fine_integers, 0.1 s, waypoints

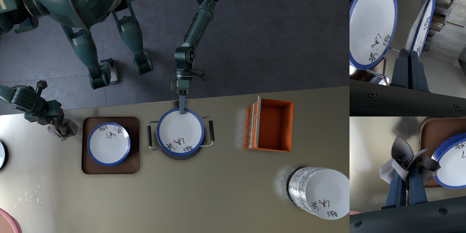R 464 -210 988, 17 -2 -98, 8 100 -1, 7. L 567 255 960, 89 -31 -32, 30 -10 95, 3. Base. Camera 716 199 2000, -13 2 -99, 29 96 -2
46353,-20973,98774,1156,29632,-259,702,56655,25546,96019,16162,11481,8240,266,0,0,0

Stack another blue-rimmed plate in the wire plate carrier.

46338,-20984,98787,1165,29628,-258,677,57087,25423,92540,16851,11964,7931,144,1,17,-1
